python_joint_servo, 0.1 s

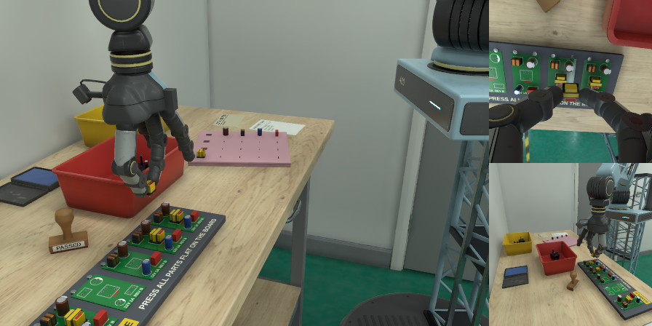R joints -46 43 -28 97 24 48 113, 684 299 125, -2 -3 -100, -26 -97 4, 18, tips 0 -21 176, 30 106 171, 0 20 178, -30 106 171. Torso joints 562. Camera 507 962 431, 2 -92 -39, -100 -2 0
arm.servo_j([-0.801, 0.755, -0.489, 1.689, 0.416, 0.838, 1.965])
arm.gripper.move(0.018)
arm.move_thumb(0.000, -0.021, 0.176)
arm.move_index(0.030, 0.106, 0.171)
arm.move_middle(0.000, 0.020, 0.178)
arm.move_ring(-0.030, 0.106, 0.171)
torso.move(0.562)

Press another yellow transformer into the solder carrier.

arm.servo_j([-0.836, 0.822, -0.481, 1.610, 0.438, 0.856, 2.049])
arm.gripper.move(0.003)
arm.move_thumb(0.000, -0.018, 0.175)
arm.move_index(0.030, 0.106, 0.170)
arm.move_middle(0.000, 0.015, 0.176)
arm.move_ring(-0.030, 0.106, 0.170)
